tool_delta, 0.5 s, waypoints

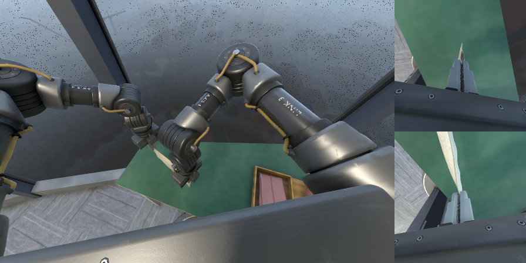R -35 555 178, 0 100 0, 65 0 76, 3. L -217 556 331, 0 100 0, 65 0 76, 3. Base. Camera 732, 0 79 61, 100 0 0

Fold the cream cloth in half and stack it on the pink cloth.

R500500500500500500503 L500500500500500500502 B500500479
